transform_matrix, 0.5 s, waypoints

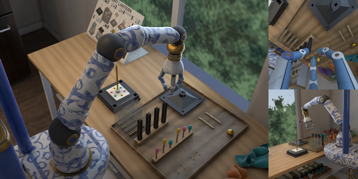R 559 -16 208, -15 -12 -98, 37 -93 6, 28, tips 0 -22 147, 19 11 147, -19 11 147. Base. Camera -173 -707 1135, 45 58 -68, 79 -61 0
matrix: 0.915 0.375 -0.148 0.559 0.359 -0.925 -0.124 -0.016 -0.183 0.061 -0.981 0.208; gripper: 0.028; thumb: 0.000 -0.022 0.147; index: 0.019 0.011 0.147; middle: -0.019 0.011 0.147
base: 0.000 0.000 0.000

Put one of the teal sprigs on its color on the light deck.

matrix: 0.917 0.329 -0.227 0.573 0.320 -0.944 -0.076 -0.143 -0.239 -0.003 -0.971 0.119; thumb: 0.000 -0.022 0.146
